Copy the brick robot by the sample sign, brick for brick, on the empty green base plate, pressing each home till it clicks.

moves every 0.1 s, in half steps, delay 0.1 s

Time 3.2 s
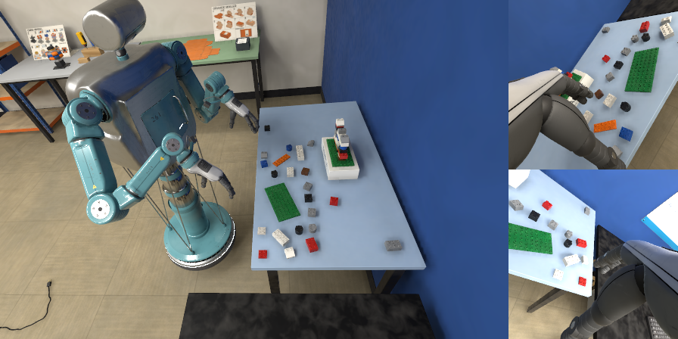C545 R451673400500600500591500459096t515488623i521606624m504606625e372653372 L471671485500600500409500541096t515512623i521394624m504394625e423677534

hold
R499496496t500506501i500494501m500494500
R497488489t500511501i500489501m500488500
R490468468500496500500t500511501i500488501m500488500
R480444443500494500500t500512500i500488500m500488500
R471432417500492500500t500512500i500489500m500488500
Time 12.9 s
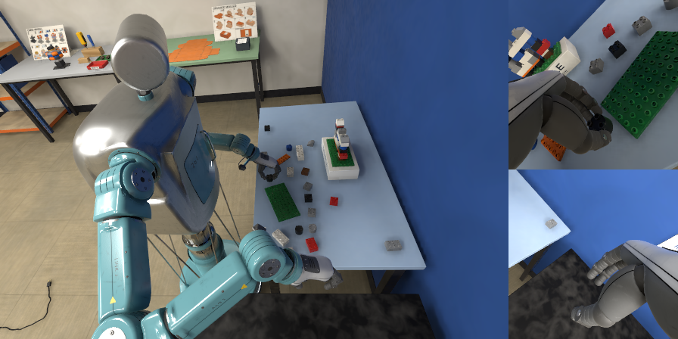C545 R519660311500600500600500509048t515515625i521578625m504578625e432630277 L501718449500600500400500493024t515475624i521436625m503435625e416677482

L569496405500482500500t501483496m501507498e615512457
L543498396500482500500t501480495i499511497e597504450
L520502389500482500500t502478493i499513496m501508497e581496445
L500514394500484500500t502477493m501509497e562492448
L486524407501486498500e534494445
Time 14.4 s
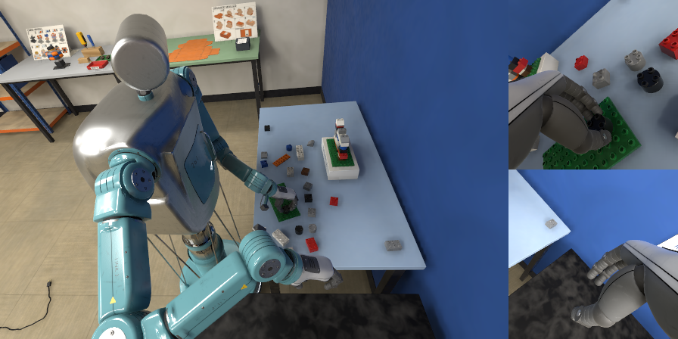C545 R519660311500600500600500509048t515515625i521578625m504578625e432630277 L511723411499600501404499474024t515474624i521436625m504435625e442677462

L503506503
L503508505
L503508505
L501510502
L500514500
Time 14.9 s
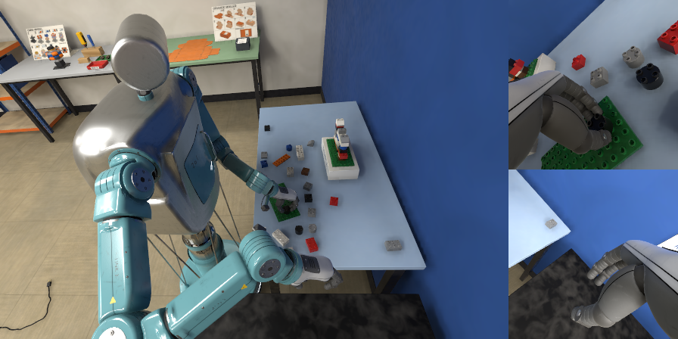C545 R519660311500600500600500509048t515515625i521578625m504578625e432630277 L512725411498600502403499475024t515475624i521436625m504435625e442677462

L498518499t501481495i499510497m500507498
L498520501t501479494i499511497m500508498
L498518501t501476493i500512497
Li500512496
Lt502477493i500513496
hold
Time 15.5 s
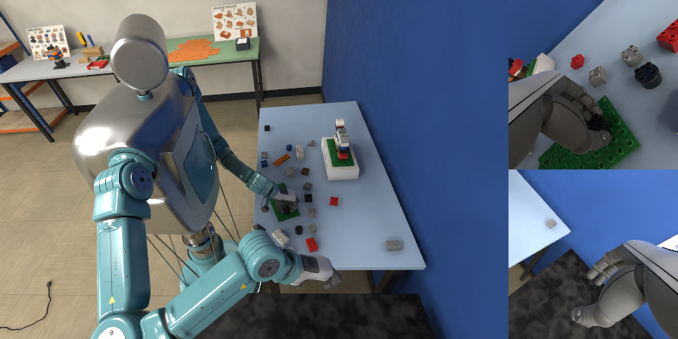C545 R519660311500600500600500509048t515515625i521578625m504578625e432630277 L512726411499600502403499475023t515475624i522438625m504435625e442677462

hold
L499508502t501488497i499506498m500504499
L499502502t500501500i499500500m500501500
L499502502i500499500m500499500
Lt500501500i500499500m500498500
Lt500501500i500498500m500498500
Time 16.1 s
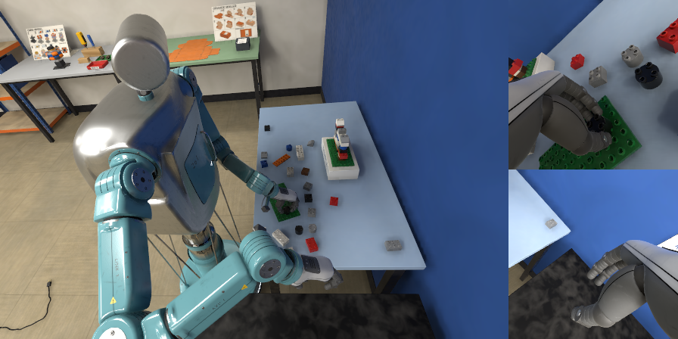C545 R519660311500600500600500509048t515515625i521578625m504578625e432630277 L512725411498600502403499475027t515477624i522436625m504434625e442677462

Lt500502500i500497500m500497500
Lt500505500i500491500m500493500
hold
Lt500502500
L500498500i500497500m500498500
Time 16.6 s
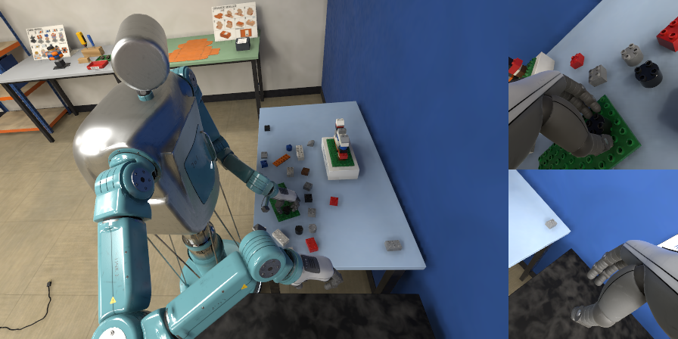C545 R519660311500600500600500509048t515515625i521578625m504578625e432630277 L512726412498600502403499475040t514481624i522427625m504426625e442677462

L500492500t501501500i500497500m500497500
L501482498500502500500
L502460494500512500500
L505440489500526500500t500501500
L507438481500544500500
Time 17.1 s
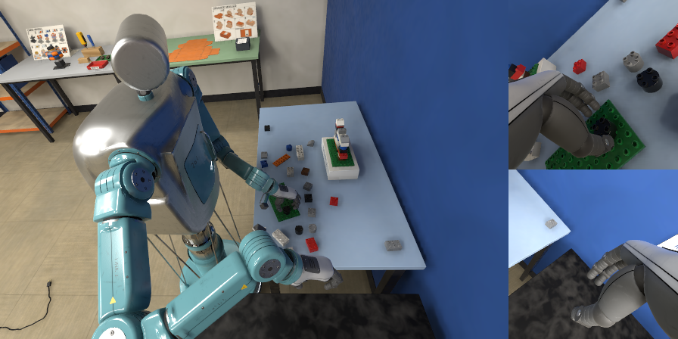C545 R519660311500600500600500509048t515515625i521578625m504578625e432630277 L512718410498600502401499484043t515482624i522424625m504424625e443677464

L509448475500558500500e539490540
L512468472498566499500
L512488470498570499500
L512498470498570499500
L512500470498570501500
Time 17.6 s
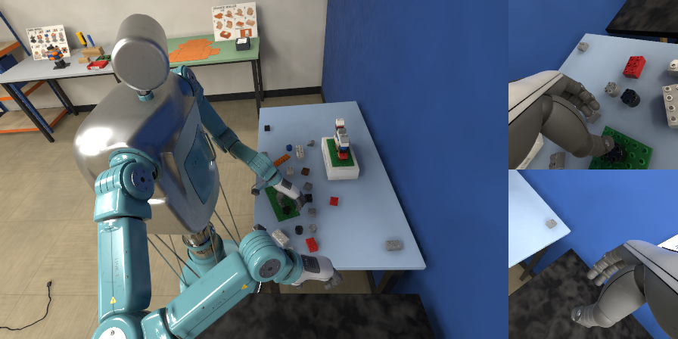C545 R519660311500600500600500509048t515515625i521578625m504578625e432630277 L515711403500600502409500541044t515482624i522424625m504424625e454674474

L514500471498570501500
L514500471498572501500
L512502470498572501500
L512504470498570501500
L512512470498570501500
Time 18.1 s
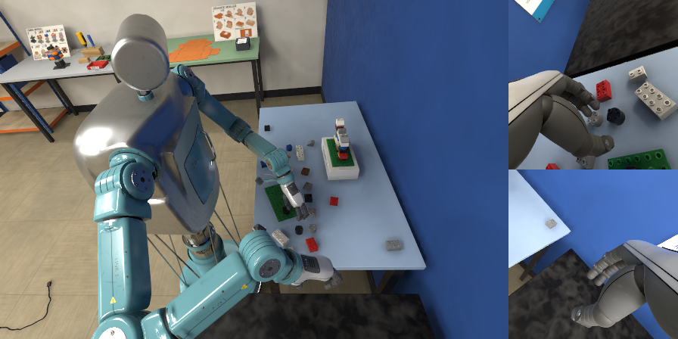C545 R519660311500600500600500509048t515515625i521578625m504578625e432630277 L518711395501600501451499587044t515482624i522424625m504424625e469665477

L514522471498568501500
L513532475498562501500
L510536478499554502500
L506528485499536502500
L505514491500518500500
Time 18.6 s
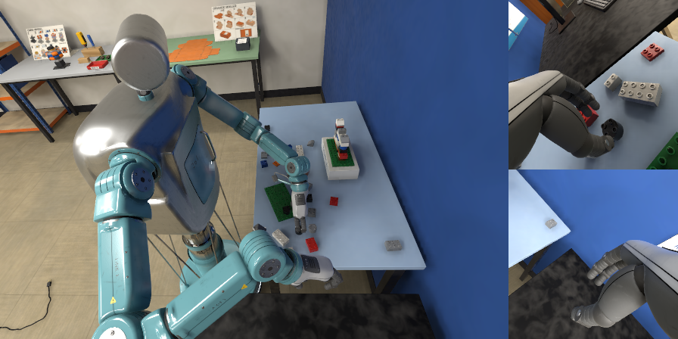C545 R519660311500600500600500509048t515515625i521578625m504578625e432630277 L520718389500600500500500600044t515482624i522424625m504424625e479658467

L501506498500508500500
hold
hold
hold
L501512502501498498500t500502500i500498500m500498500
L501522504
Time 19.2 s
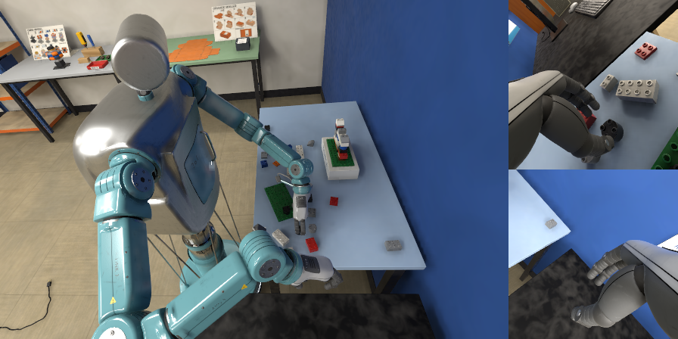C545 R519660311500600500600500509048t515515625i521578625m504578625e432630277 L521719389500600500504500600044t515482624i522424625m504424625e479657466

L499530502
L500530500500498500500t500499500m501500500
L500526500t500495500i499502500m501502500
L500520500t500498500m500502500
Lt500495500i500505500m500505500
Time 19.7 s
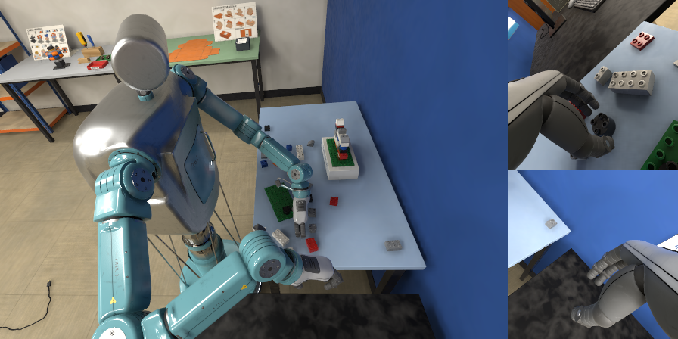C545 R519660311500600500600500509048t515515625i521578625m504578625e432630277 L521726389500600500502500600044t515482624i521423625m504423625e478659463

Lm500505500
Li500504500m500505500
Lt500497500i500504500m500505500
Lt500497500m500505500
Lt500497500i500504500m500505500
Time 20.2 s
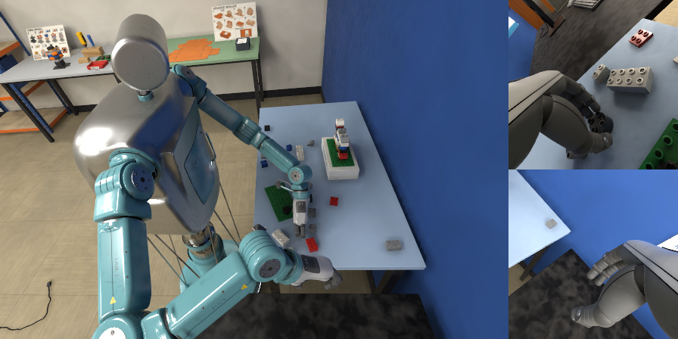C545 R519660311500600500600500509048t515515625i521578625m504578625e432630277 L521727389500600500502500600033t515477624i521429625m504430625e477659463

Lt500497500i500504500m500505500
Lt500496500m500505500
Lt500501500i500504500m500500499
Lt500497499i500501500m500502499
L500502500t501488497i500506498m500504498
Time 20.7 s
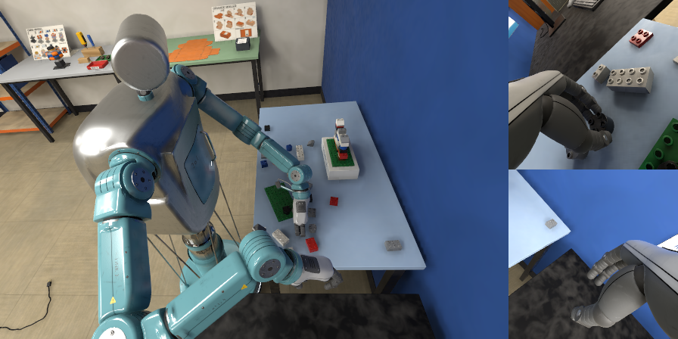C545 R519660311500600500600500509048t515515625i521578625m504578625e432630277 L521727389500600500502500600028t515476625i521433625m504434625e477659463

Lt502479494i499510497m500507498
Lt501483496i499509498m500506499
L500500500
L500496500m500506498
L499488502500498500500i500509497
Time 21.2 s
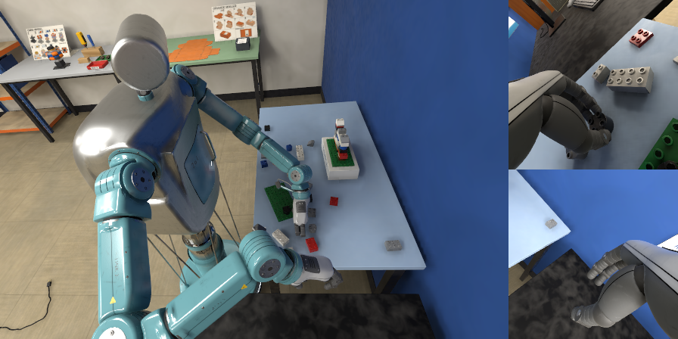C545 R519660311500600500600500509048t515515625i521578625m504578625e432630277 L521727389500600500502500600024t516474624i521433625m504435626e477659463

L498472508500488500500t500485496
L493456517500476500500
L486450527500458500500
L484454537498444499500t501483495i500510497
L482470543498438499500t501481494i499512496m501507497
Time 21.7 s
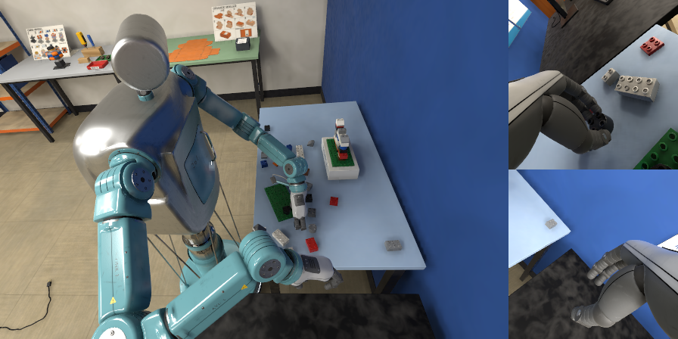C545 R519660311500600500600500509048t515515625i521578625m504578625e432630277 L519717394501600501480500598024t515474624i521434625m504435625e473662477

L480484544500434500500t502478493i499513496m501508497
L480494542499432502500
L482500543500432500500
L482502545500434500500
L482502545500434500500
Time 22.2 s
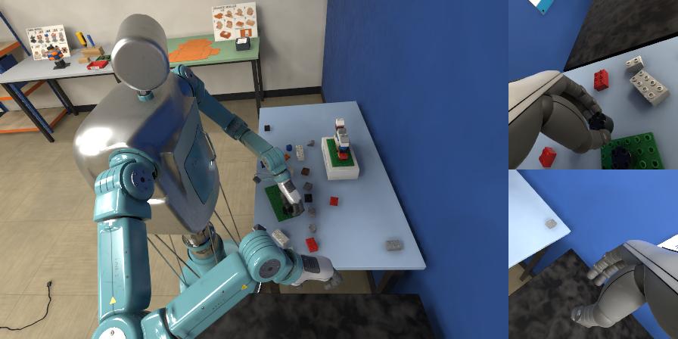C545 R519660311500600500600500509048t515515625i521578625m504578625e432630277 L514714405501600500428500569024t515473624i521434625m504435625e457670484

L480502544500432500500
L480502544500432500500
L480504542500432500500
L482508543502434501500
L480518542502436501500e456514469
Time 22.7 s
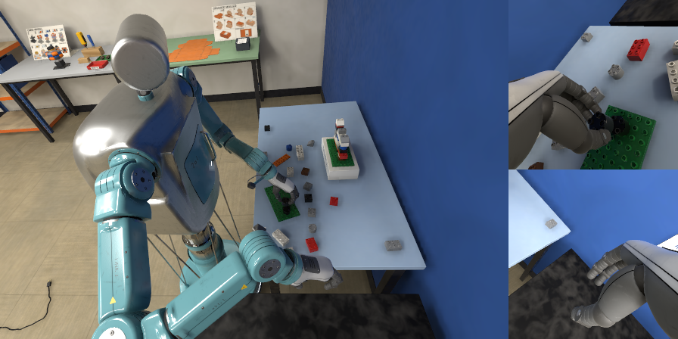C545 R519660311500600500600500509048t515515625i521578625m504578625e432630277 L509714417501600499401501516024t515473624i521434625m504435625e440677480

L481528538502438501500e478506484
L485534531502450501500e489504489
L490532520500466500500t501482495i500511497m500507498
L493524511500482500500t500486496i500509498m500506498
L497514503
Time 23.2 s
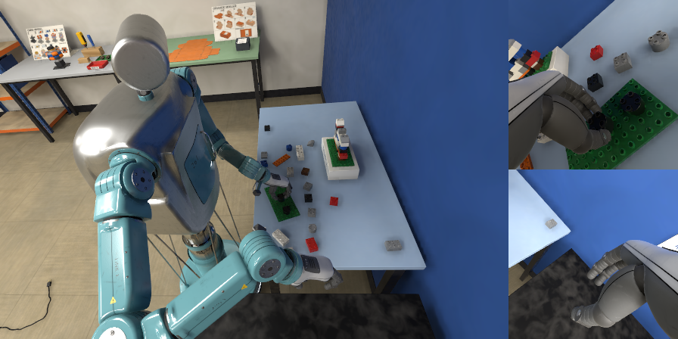C545 R519660311500600500600500509048t515515625i521578625m504578625e432630277 L506721425501600500404501472024t515473624i521434625m504435625e435678476

hold
hold
hold
L501504504502500501500
L502506507504500501500
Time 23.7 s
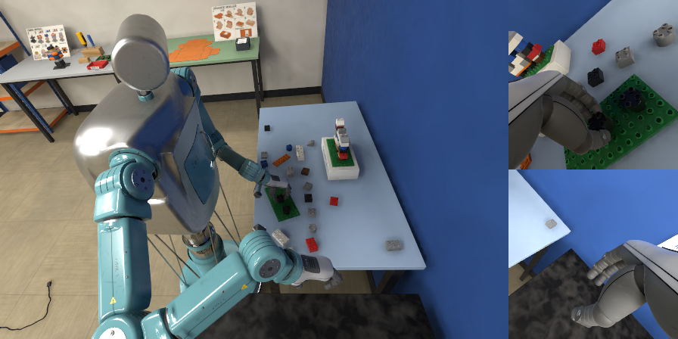C545 R519660311500600500600500509048t515515625i521578625m504578625e432630277 L506723426501600500404501471024t515474624i521434625m504435625e435678476

L504506507
L503506505
L503506505
L503508505
L501512502
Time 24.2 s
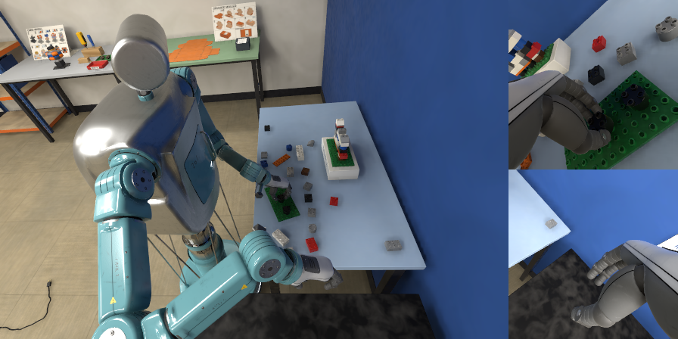C545 R519660311500600500600500509048t515515625i521578625m504578625e432630277 L507725427501600502404501471024t515474624i521434625m504435625e436678477

L500514500
L498518499t501484496m501506498
L498520499500500500500t502481495i499511497m501507498
L498516499t502479494i499512496
Lt503478494i499512496
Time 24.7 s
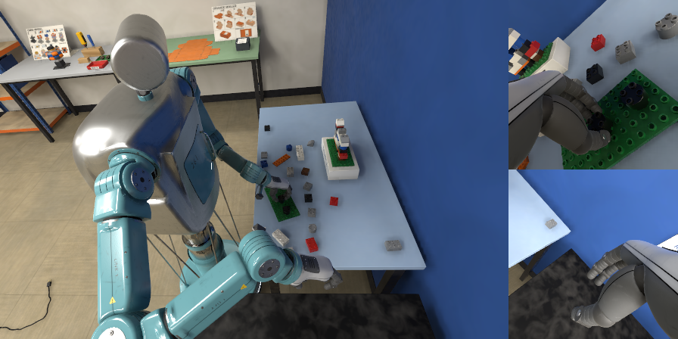C545 R519660311500600500600500509048t515515625i521578625m504578625e432630277 L507726427502600501404502471024t515474624i521435625m504435625e435678476

Lm501508497
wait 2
L498508499t501489497i500506498m500504499
L498502499t499500500i500500501m499500500
L498502499t500501500i500499500m500499500
L498502499t500502500i500499500m500498500
Lt500502500i500498499m500498500
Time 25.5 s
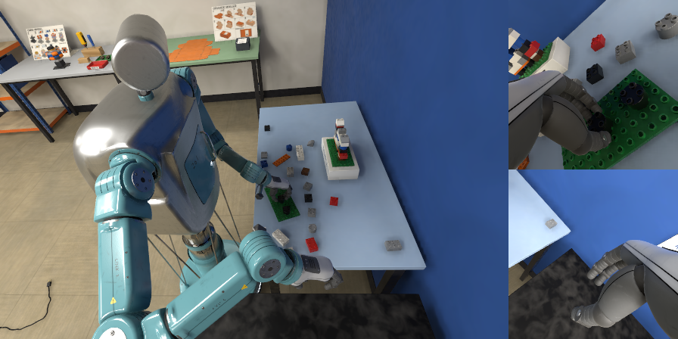C545 R519660311500600500600500509048t515515625i521578625m504578625e432630277 L507726427501600502404501471028t515476624i521433625m504433625e435678476

Lt500503500i500498500m500497500
Lt500504500i500494500m500494500
hold
hold
L500498500t501502500i500497500m500497500
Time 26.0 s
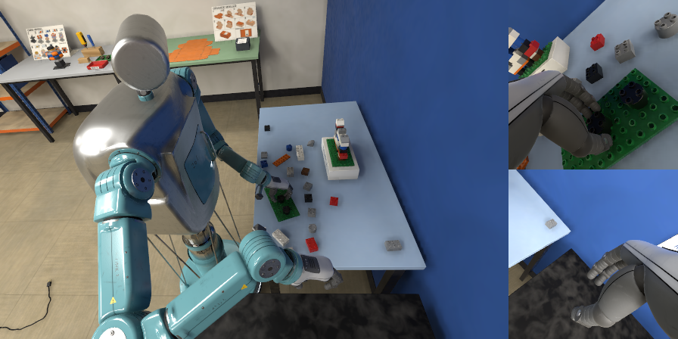C545 R519660311500600500600500509048t515515625i521578625m504578625e432630277 L506726427501600502404501471038t514480624i521427625m504427625e435678476

L500492500t501505500i500495500m500495500
L502482501
L507460506500502500500
L514438516500508500500
L531436539500520500500e529484552
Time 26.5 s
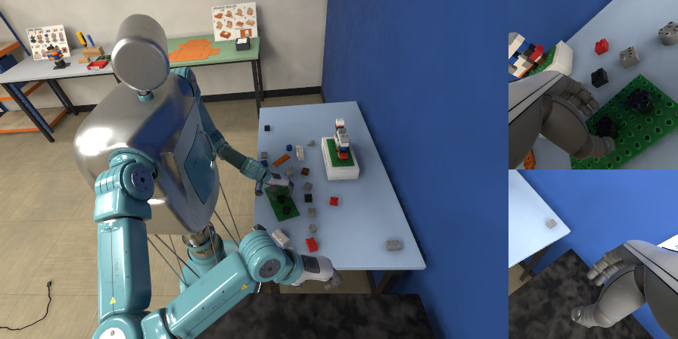C545 R519660311500600500600500509048t515515625i521578625m504578625e432630277 L508716430501600501403502475048t515485624i521422625m504422625e436678478

L549448563499534502500
L568470587499544502500
L575490597499552502500
L578510602499554502500
L578522602498552501500
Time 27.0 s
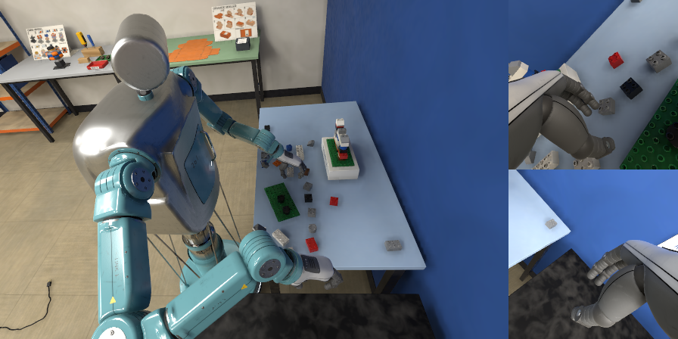C545 R519660311500600500600500509048t515515625i521578625m504578625e432630277 L524712450500600502401500513048t515485624i521422625m504422625e447667503

L572532594498548501500
L561536581498540501500
L541530555498526501500
L523518529498514499500
L508508510
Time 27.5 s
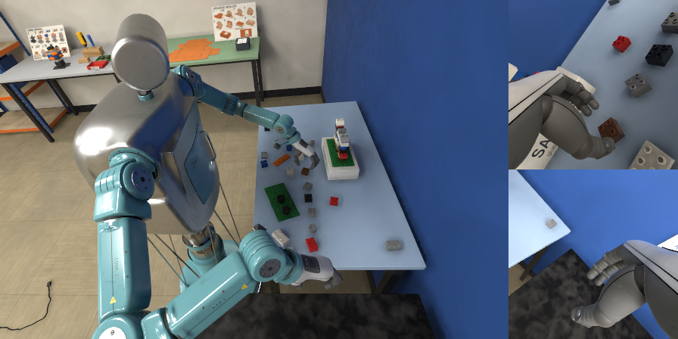C545 R519660311500600500600500509048t515515625i521578625m504578625e432630277 L538719467499600500410499543048t515485624i521422625m504422625e455656513

hold
hold
hold
L498510499
L496522499
L498530499
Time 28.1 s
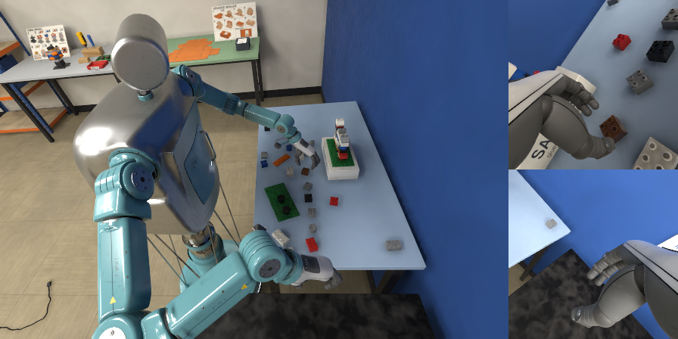C545 R519660311500600500600500509048t515515625i521578625m504578625e432630277 L538720468499600500410499543048t515485624i521422625m504422625e455657512

L500532500t500498500i500502500m500502500
L501526498t500496500m500501500
L501518498t500498500m500502500
L500510500t500496500i500504500m500505500
Lt500496500
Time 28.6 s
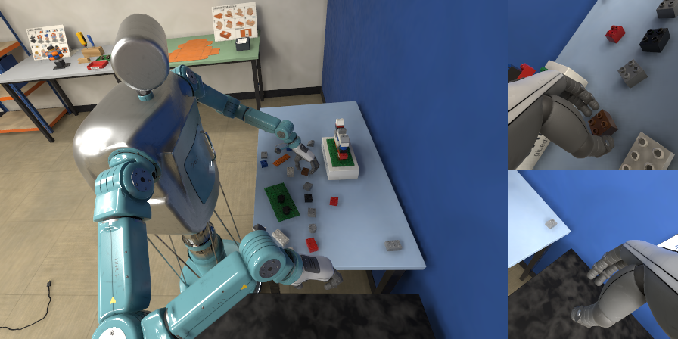C545 R519660311500600500600500509048t515515625i521578625m504578625e432630277 L538727468499600500410499543043t515482624i521424625m504424625e455658510

Li500504500m500505500
Lt500497500i500503500m500505500
Lt500497500i500503500m500505500
Li500503500m500505500
Lt499497500i500503500m500505500
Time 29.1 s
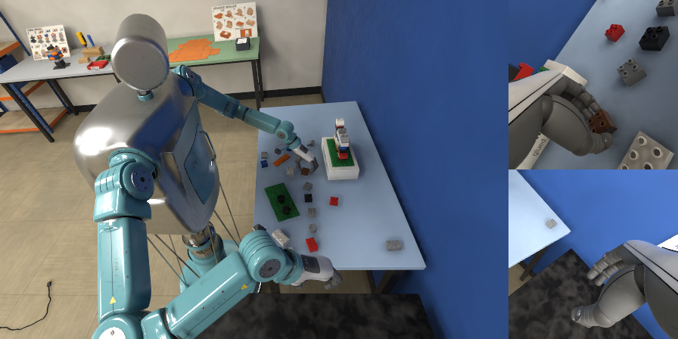C545 R519660311500600500600500509048t515515625i521578625m504578625e432630277 L538727468499600500410500543032t516478624i521429625m504432625e455658510

Lt499500500i500503500m501500500
Lt499502501i500503501m500499500
Li500503501
Lt500501500i500504500
Li500506500
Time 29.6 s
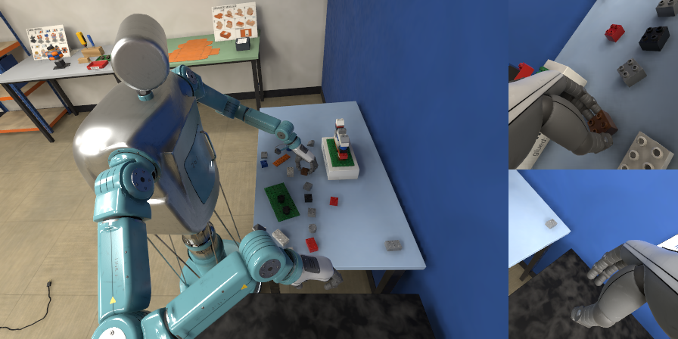C545 R519660311500600500600500509048t515515625i521578625m504578625e432630277 L538727467499600500410500543031t515479625i521433626m504432625e455658510

Li500506500
Lt501489498i500505498m500503499
Lt502479495i500509496m500506498
Lt503472492i499513494m500508497
L500494500500498500500t502475494i499515495
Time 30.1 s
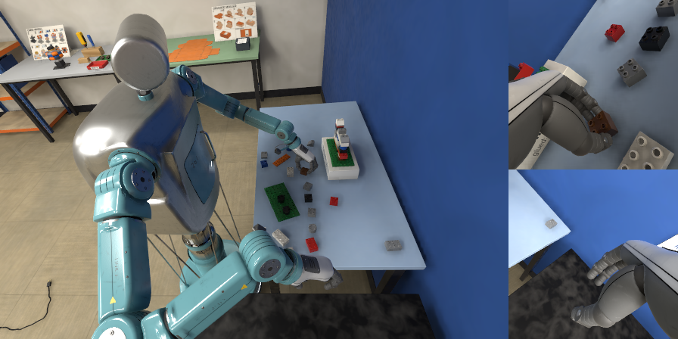C545 R519660311500600500600500509048t515515625i521578625m504578625e432630277 L538727468499600500410500543027t515477624i522435625m504434625e455658510

L497484497t502477494i499516495
L483464485500490500500m501507498
L466450472502480501500
L442450453502468501500
L426458436500458500500
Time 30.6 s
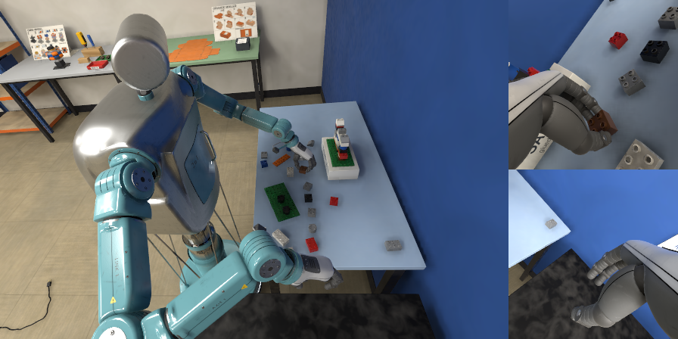C545 R519660311500600500600500509048t515515625i521578625m504578625e432630277 L533719463499600500406499533026t515476624i521435625m504434625e449660511

L416474427500450500500
L413492424500446500500
L413510424500446500500e443556414
L416524427502450501500e446548411
L433532442502462501500
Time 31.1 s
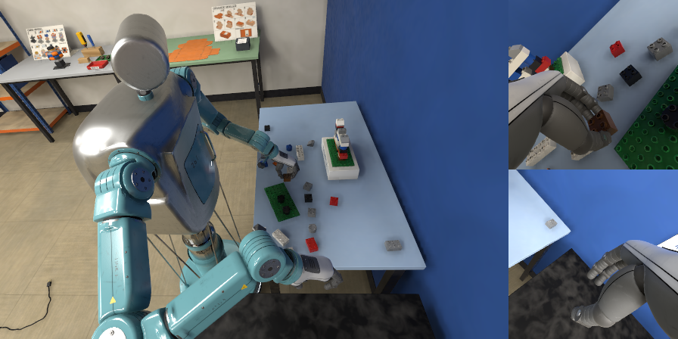C545 R519660311500600500600500509048t515515625i521578625m504578625e432630277 L511715445500600499401500488026t515476624i521435625m504434625e434674493

L453536458502474501500
L475530479500486500500
L490518491500494500500
L499508498
hold
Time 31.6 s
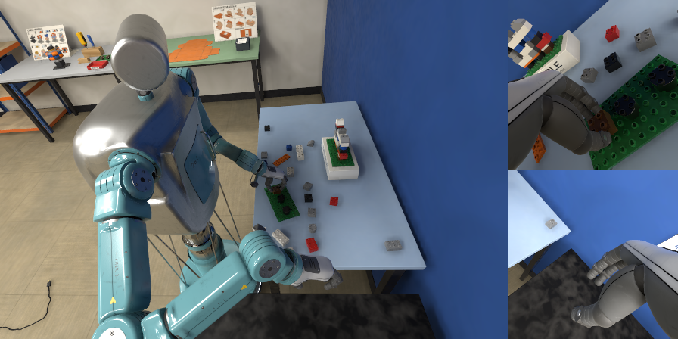C545 R519660311500600500600500509048t515515625i521578625m504578625e432630277 L502722438500600500404500471026t515476624i521435625m504434625e428677485

hold
hold
L501502502502498501500
L501504504504496501500
L503506503
L503506503
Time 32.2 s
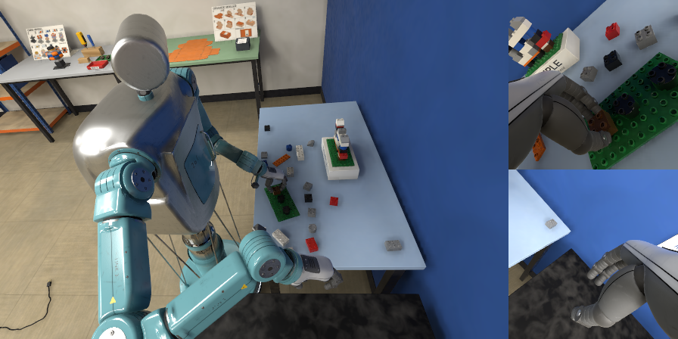C545 R519660311500600500600500509048t515515625i521578625m504578625e432630277 L502723438500600502405500470026t515476624i521435625m504434625e429677484

L503506505
L503508505
L501512502
L500514500t503477494m500508497
L498518499
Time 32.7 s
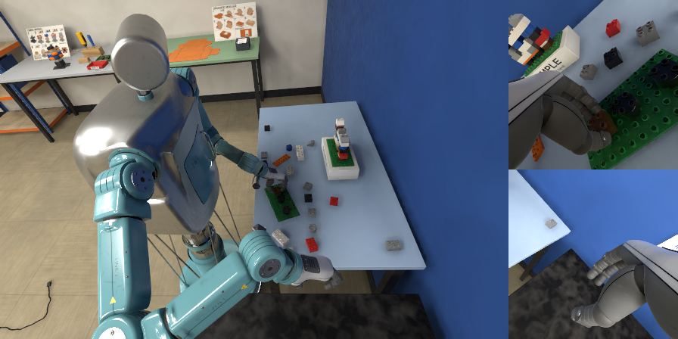C545 R519660311500600500600500509048t515515625i521578625m504578625e432630277 L503725439500600502405500470026t515476624i521436625m504435625e429677484

L498522499500500500500
Lt503476493m500506498
hold
hold
L498508501
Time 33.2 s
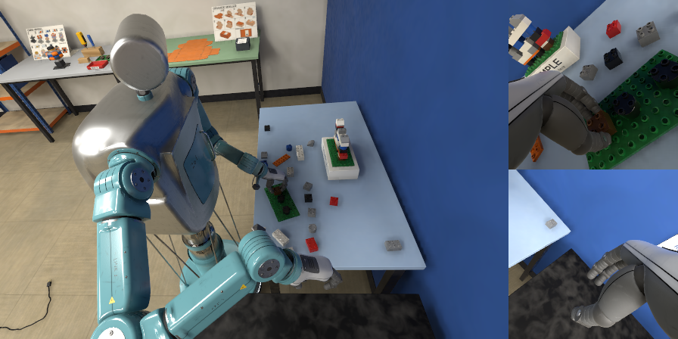C545 R519660311500600500600500509048t515515625i521578625m504578625e432630277 L503725439501600501405501470026t514477624i521437625m504435624e429677484

L498498501
L500498500
L502498501502498501500
L502500501
L502504501
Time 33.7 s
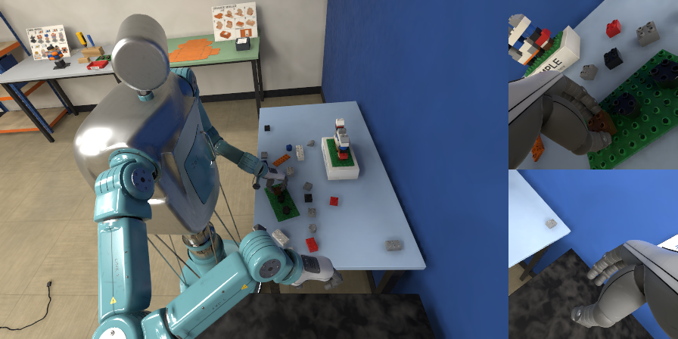C545 R519660311500600500600500509048t515515625i521578625m504578625e432630277 L503724439500600502405501469026t514476624i521436625m504435625e429677484

L500510500
L500516500
L500520500
L500522500
hold
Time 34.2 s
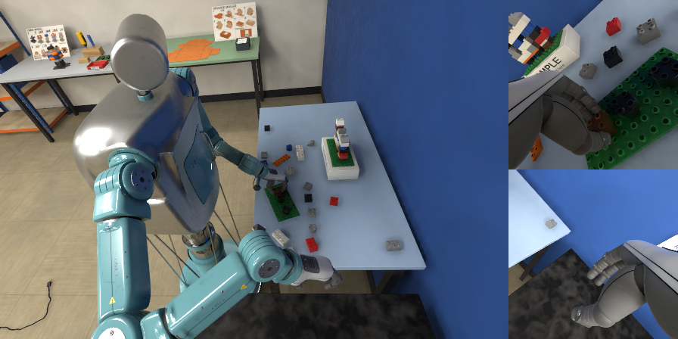C545 R519660311500600500600500509048t515515625i521578625m504578625e432630277 L504726439501600502405501469026t514477624i521436625m504435624e429677483

hold
hold
L498508499t502487497i500507498m500503499
L498500499t501500500i500500501m500500501
Lt500501500i500499500m500499500
L500502500t500502500i500499500m500499500
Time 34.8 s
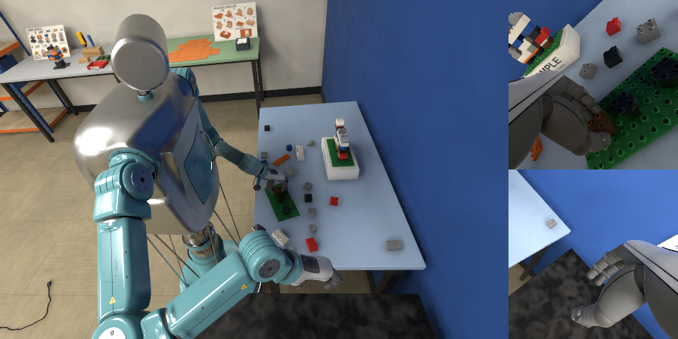C545 R519660311500600500600500509048t515515625i521578625m504578625e432630277 L504726439500600502405501469028t514478624i521435626m504434625e429677483

Lt500502500i500498499m500498499
Lt500502500i500498500m500497500
L500500500t500504500i500492500m500494500
Lt501502500
Lt501500500i500495500m500496501
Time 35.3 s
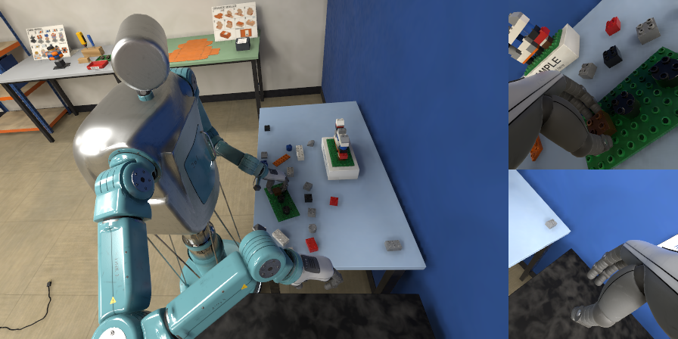C545 R519660311500600500600500509048t515515625i521578625m504578625e432630277 L504726439500600502405501469039t514482624i521428625m504428625e429677483

L500498500t501500500i500497500m500497501
L500486500t501502500i500496500m500495500e506498508
L500474500
L500466500
L500468500
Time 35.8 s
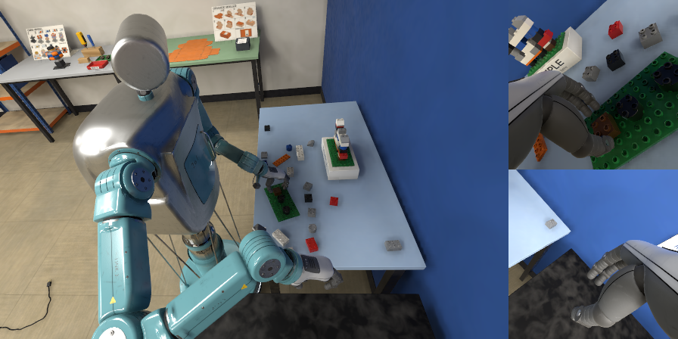C545 R519660311500600500600500509048t515515625i521578625m504578625e432630277 L504721439500600502405501469045t515483624i521423625m504423625e430677484

L500480500
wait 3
Lt500501500i500499500m501501500
Lt500507501i499492501m501510497
Lt500517501i496484501m501528479
Lt500524500i495477499m501530463
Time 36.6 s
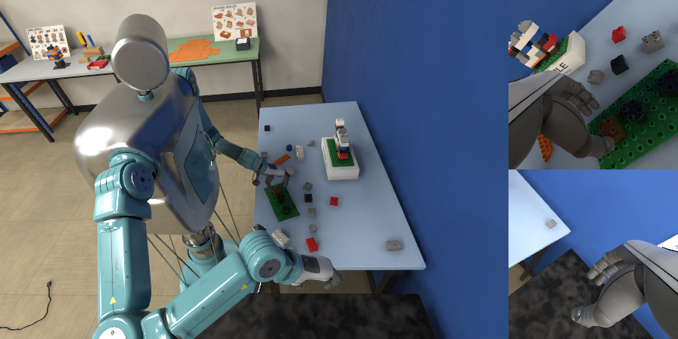C545 R519660311500600500600500509048t515515625i521578625m504578625e432630277 L504719439500600502405501469049t515487625i521418626m504428623e430677484

Lt500520498i495480497m502522458
Lt500513497m501508474
Lt500506498m501501487
Lm500501494
Li500499500
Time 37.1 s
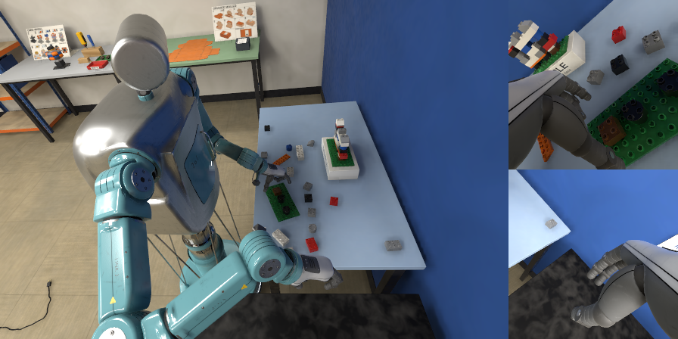C545 R519660311500600500600500509048t515515625i521578625m504578625e432630277 L504719439500600502405501469071t515511623i515395624m506456578e430677484

hold
Lm500500499
hold
L501498502500502500500t500489502i500505502
L502494509500506500500t500484502i500511502
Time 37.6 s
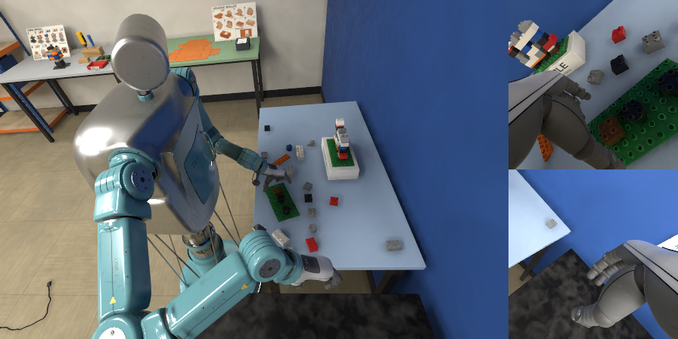C545 R519660311500600500600500509048t515515625i521578625m504578625e432630277 L504719439500600502405501469070t515511623i515395624m506457575e430677484

L505486528498518499500t500484498i500511501
L508476556498534501500t500488494i500512499
L511470582498550501500t500490487i500511492
L515472597498562499500t501490485i500513485e510414652
L515480604498568499500t500495491i501511484
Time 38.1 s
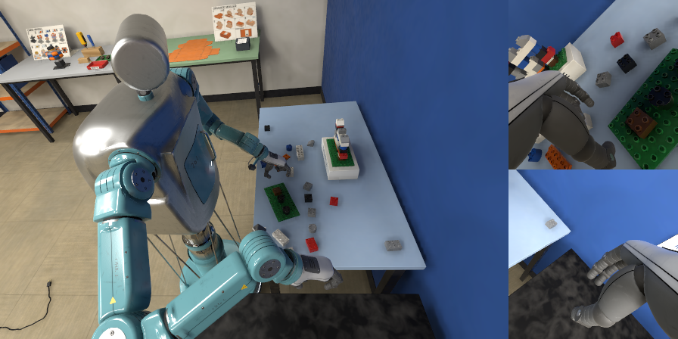C545 R519660311500600500600500509048t515515625i521578625m504578625e432630277 L506713455501600501400500503036t516488613i516417618m506457575e431666509

L515490606498570501500t501495493i500502492
L514504601498566501500t500497497i500503496
L515518589498556501500t500497499i500501500m500500499
L513528580498550501500t500500499i500501498
L511532573498544501500t500497499i500501500
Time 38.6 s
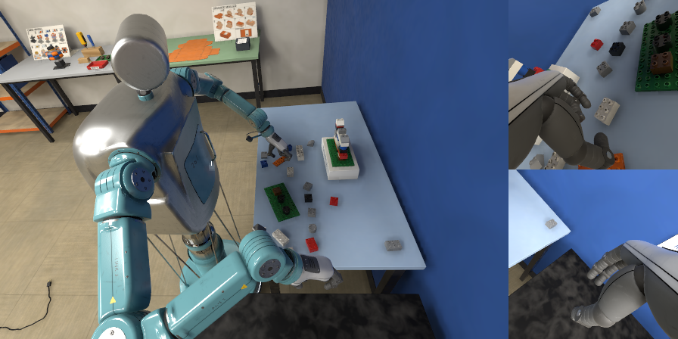C545 R519660311500600500600500509048t515515625i521578625m504578625e432630277 L509715479500600500417500556028t516483607i516423609m506457574e438638533

L511536567500536500500t500500499i500499499
L509540558500532500500i500501500m500500501
L507534541500526500500i500501499
L504524524498520499500e510512492
L501512511
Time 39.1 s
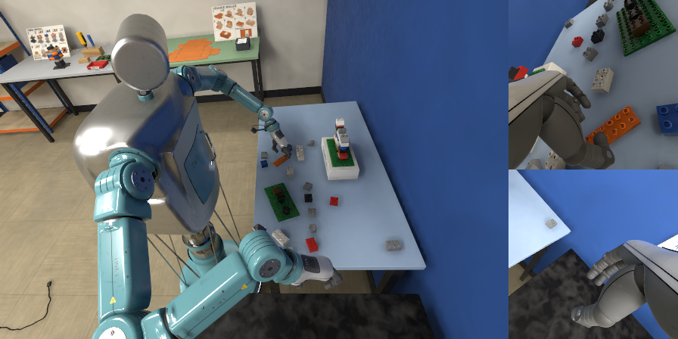C545 R519660311500600500600500509048t515515625i521578625m504578625e432630277 L512724492500600499435500576027t516483606i516424607m506457575e443635533

hold
hold
L498512499502500501500
L496526499
L498534499
